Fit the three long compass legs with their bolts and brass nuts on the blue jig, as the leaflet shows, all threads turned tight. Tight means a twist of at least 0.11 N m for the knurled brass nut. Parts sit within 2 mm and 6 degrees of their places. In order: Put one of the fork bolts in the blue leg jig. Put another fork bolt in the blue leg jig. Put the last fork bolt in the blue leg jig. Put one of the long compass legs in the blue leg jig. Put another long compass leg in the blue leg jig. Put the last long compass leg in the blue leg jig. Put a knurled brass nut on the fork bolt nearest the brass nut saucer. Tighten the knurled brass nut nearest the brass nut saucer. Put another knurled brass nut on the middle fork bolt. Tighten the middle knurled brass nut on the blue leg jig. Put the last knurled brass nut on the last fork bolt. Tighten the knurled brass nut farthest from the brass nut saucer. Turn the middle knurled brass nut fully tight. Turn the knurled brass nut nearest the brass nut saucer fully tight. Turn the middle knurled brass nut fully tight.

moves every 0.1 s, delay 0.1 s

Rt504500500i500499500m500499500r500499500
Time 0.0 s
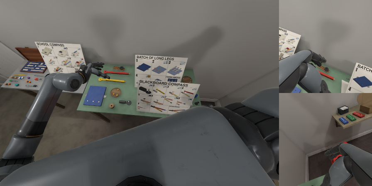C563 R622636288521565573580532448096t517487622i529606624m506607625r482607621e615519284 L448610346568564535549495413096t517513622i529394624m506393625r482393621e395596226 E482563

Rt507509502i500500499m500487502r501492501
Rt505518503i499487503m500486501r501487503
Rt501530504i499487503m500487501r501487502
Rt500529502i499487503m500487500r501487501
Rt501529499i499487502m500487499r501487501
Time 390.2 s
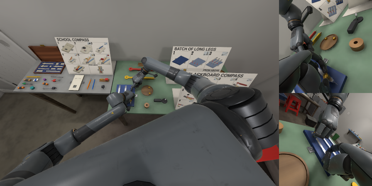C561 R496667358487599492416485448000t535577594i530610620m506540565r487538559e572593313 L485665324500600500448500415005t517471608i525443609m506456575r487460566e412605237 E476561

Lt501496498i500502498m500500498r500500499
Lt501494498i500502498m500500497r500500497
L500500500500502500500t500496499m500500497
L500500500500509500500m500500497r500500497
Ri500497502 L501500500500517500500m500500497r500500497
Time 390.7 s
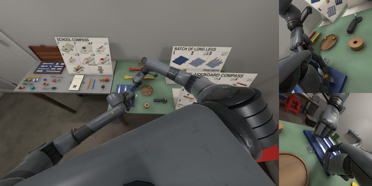C561 R496667358487599492416485448000t535577594i530610620m506540565r487538559e572593313 L485665324500600500446500416003t517469607i525442608m506456572r487460564e412605238 E476561

L501500501499525500500m500500497r500500497
Ri500496502 L501500501499531500500i500503499m500500497
Ri500497501 L501500501500533500500m500500497r500499498
Ri500498501 L501500501500533499500t501496499i500504498m500500497
Ri500498501 L502500501499533499500i500505498m500500497r500499498
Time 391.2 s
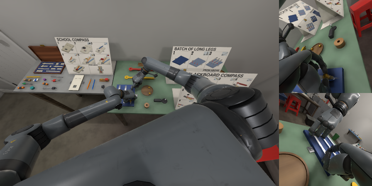C561 R496667358487599492416485448000t535577594i530610621m506540565r487538559e572593313 L486665324499600501411500454003t517469607i525443609m506456567r487459560e404591252 E476561

Ri500497501 L502500501499533500500t501495498m500499498r500499498
Ri500496501 L501500500499533500500t501494498i500506497m500499498
L501500500499533500500r500499498
Ri500497501 L502500499499533500500r500499499
Ri500497501 L502500499499533500500
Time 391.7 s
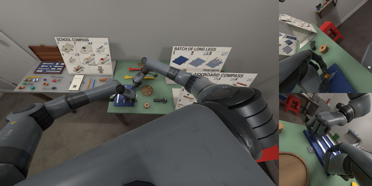C561 R496667358487599492416485448000t535577594i530610621m506540565r487538559e572593313 L486665324500600501402500519003t517469607i525443609m506455564r486458557e411580270 E476561

L501500499499533500500
L501500499499534500500
L501500499499534500500
Ri500496501 L501500499499533500500
Ri500496501 L501500499500532501500
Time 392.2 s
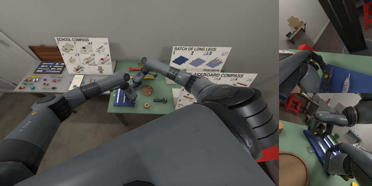C561 R496667358487599492416485448000t535577594i530610620m506540565r487538559e572593313 L487665323501600500431501573003t517469607i525443609m506455564r486457557e426580279 E476561

L501500499500533501500
L501500498500533501500e532494511
L501500498500533501500
L500500499500533501500
Ri500496502 L500500499500533500500
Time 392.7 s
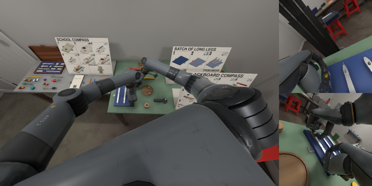C561 R496667358487599492416485448000t535577594i530610620m506540565r487538559e572593313 L487665322500600500486500599003t517469607i525443609m506455564r486457557e442578283 E476561

L500500499500533501500
L500500499500533501500e518494503
L500500499500533501500
L499500499500532501500
L499500499500526500500
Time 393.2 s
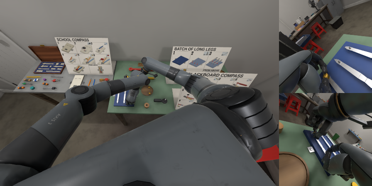C561 R496667358487599492416485448000t535577594i530610621m506540565r487538559e572593313 L486665322500600500540500592003t517469607i525443609m506455564r486457557e449576285 E476561

L500500499500518500500e499504498
L500500500501509500500t500495498
Lt500494498
hold
L501500500500500501500t500496499i500504498
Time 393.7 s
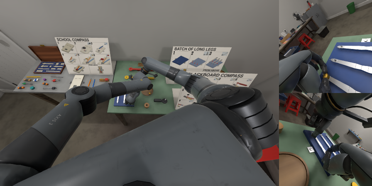C561 R496667358487599492416485448000t535577594i530610621m506540565r487538559e572593313 L486665322500600500559500581003t517468607i525443609m506455564r486457557e449577284 E476561

Lt500498499i500503499m500500501
Ri500495501 Lr500500501
Lt501496499i500504498
L500501500t500497499i500503499
Ri500495502 Lt500499500i500501500r500500499
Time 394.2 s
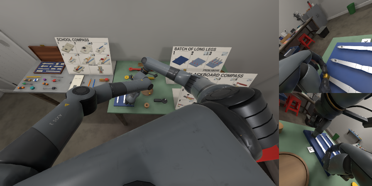C561 R496667358487599492416485448000t535577594i530610620m506540565r487538559e572593313 L486665321500600500559500581003t517469608i525443609m506455565r486457558e450577284 E476561

Lt500501500i500499500r500500499
Lt500502500i500498500
Lt500502500i500498500
L500500500t500503500i500497500
Ri500496502 Lt500503500i500497500
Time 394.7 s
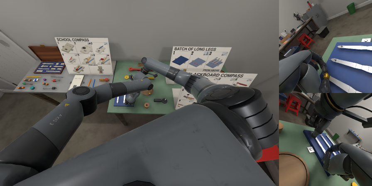C561 R496667358487599492416485448000t535577594i529610620m506540565r487538559e572593313 L486666321500600500559500581007t517471608i525441609m506455565r486457557e450577284 E476561

Lt500501500i500496500m500501504r500501504
L500500501500496500500t500499500m500501507r500501505
L500499501500486500500m500501507r500501505
L501498501500473500500m500500505r500501505
L501499501500459499500m500500503r500501505
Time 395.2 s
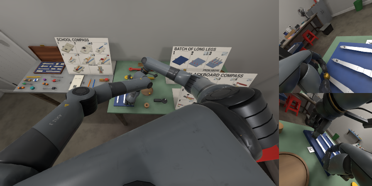C561 R496667358487599492416485448000t535577594i530610621m506540565r487538559e572593313 L486665322499600500541500591009t517472608i525436609m506456572r487459563e449577284 E476561

L501500502500451499500m500500502
L500500503500447500500e471506495
L500500503500447500500m500500501
L499500503500447499500
L499500503500447499500
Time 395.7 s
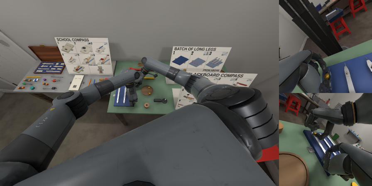C561 R496667358487599492416485448000t535577594i530610621m506540565r487538559e572593313 L487665323499600500449500586009t517472608i525436609m506456575r487460566e433582279 E476561

Ri500496501 L498500502500446500500e450510474
L498500502501446500500
Ri500496501 L498501502501447499500
L498501501501448499500
L498501500501449500500
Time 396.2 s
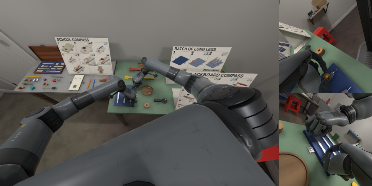C561 R496667358487599492416485448000t535577594i530610620m506540565r487538559e572593313 L486665324499600499400499504009t517472608i525436609m506456575r487460566e410587263 E476561

L499500500501451499500
L500500499502452499500
L500500499502452500500
L500500499502458500500
L499501499502466500500
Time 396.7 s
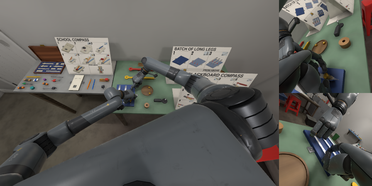C561 R496667358487599492416485448000t535577594i530610620m506540565r487538559e572593313 L485665324500600499433499426009t517472608i525436609m506456575r487460566e409602241 E476561

L499501500501479501500
L501500500501492501500
hold
L500500500
Lt500499500i500502500
Lt500495500i499505500
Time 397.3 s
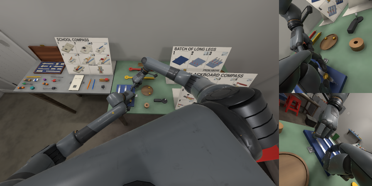C561 R496667358487599492416485448000t535577594i530610620m506540565r487538559e572593313 L485665324500600500448500415009t517472608i525436609m506456575r487460566e414607235 E476561

Ri500496502 Li499505500
Ri500496502 Li499505500
Ri500496502 Lt500503500i499506500
Lt501500499i500502498
Lt501496498i500503497m500500497r500500498
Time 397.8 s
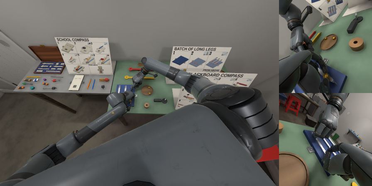C561 R496667358487599492416485448000t535577594i530610621m506540565r487538559e572593313 L485665324500600500448500415003t517469608i525442610m506456575r487460566e414607235 E476561

Lt501496498i500501498r500500497
Ri500497501 Li500503499m500500497
L500500500500506500500m500500497r500500497
Ri500497501 L501500501500514500500m500500497r500500497
Ri500496501 L501500501500522500500m500500497
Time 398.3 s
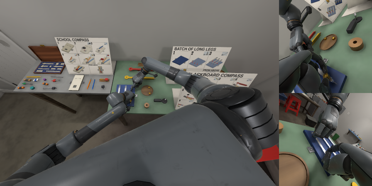C561 R496667358487599492416485448000t535577594i530610621m506540565r487538559e572593313 L485665324500600500443500418003t517468607i525442609m506456570r487459562e412605238 E476561

Ri500496501 L501500501499529499500
Ri500496501 L502500501499532499500t500496499m500500498r500499498
L502500501499533499500t500495499i500504498m500500498
L502500500499533500500i500505498m500500497r500499498e497472535
L501500500499533500500t501494498i500505497r500499498
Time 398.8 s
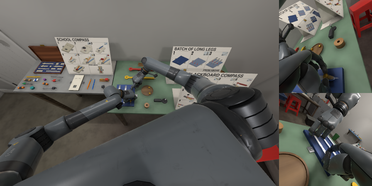C561 R496667358487599492416485448000t535577594i530610620m506540565r487538559e572593313 L486665324500600500408500460002t517468607i525443609m506456567r487459559e405589256 E476561

L501500500499533500500i499506497m500499498r500499498
L501500500499533499500t501493498
L502500499499533499500m500499499
Ri500496502 L502500499499533500500t501494498
Ri500496502 L502500499499534500500m500500499r500500499
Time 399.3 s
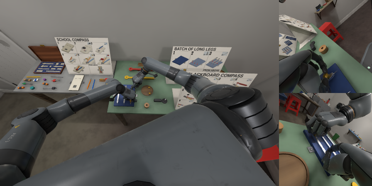C561 R496667358487599492416485448000t535577594i530610620m506540565r487538559e572593313 L486665324500600500402500520002t517468607i525443609m506455564r486457557e413584269 E476561

Ri500496502 L502500499499534500500
L501500499500533500500
L501500499500533500500
L501500498499533500500
Ri500496501 L501500498499533501500
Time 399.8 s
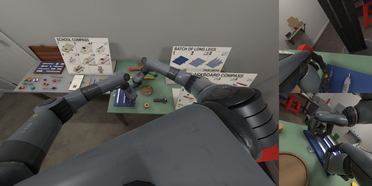C561 R496667358487599492416485448000t535577594i530610621m506540565r487538559e572593313 L487665323501600500432500574002t517468607i525443609m506455563r486458556e428582278 E476561

Ri500496501 L501500498500533501500e532492513
Ri500496501 L501501498500533501500
L500501498500533501500
L500500498500533501500
L500500498500533501500
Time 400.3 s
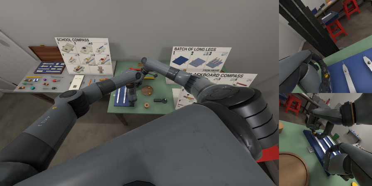C561 R496667358487599492416485448000t535577594i530610620m506540565r487538559e572593313 L487666322500600500487500599002t517468607i525443609m506455563r486458556e443579283 E476561

L500501499500533500500
Ri500496502 L499501499500534500500e514494504
Ri500496502 L499500499500533501500
L500500499500528501500
L500500499500522500500
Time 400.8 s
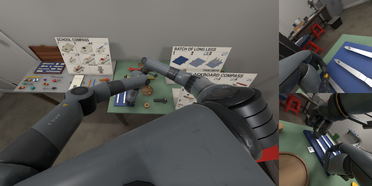C561 R496667358487599492416485448000t535577594i530610621m506540565r487538559e572593313 L486665322500600500546500589002t517468607i525443609m506455563r486458556e449576284 E476561

L500500500500513500500
L500501500
hold
Ri500496501
Ri500496501 Lt501495498
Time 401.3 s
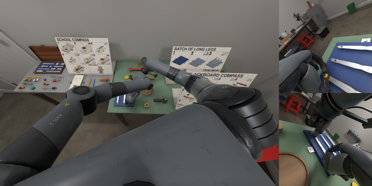C561 R496667358487599492416485448000t535577594i530610621m506540565r487538559e572593313 L486666322500600500559500581002t517468607i525443609m506455563r486458556e450576285 E476561

Lt501498499i500503498
Lt500501500i500499500
Lt500501500
Lt500502500i500498500
Lt500502500i500498500
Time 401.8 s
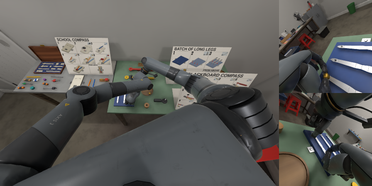C561 R496667358487599492416485448000t535577594i530610620m506540565r487538559e572593313 L486666321500600500559500581005t517469607i525441609m506455563r486458556e450576285 E476561

Lt500504500i500496500
Lt500502500i500496500m500500501r500500501
Lt500500501i500496500m500501505r500501505
L500499501500490500500i500498500m500500506r500503506
L501498501500478500500t500499500m500500506r500502507
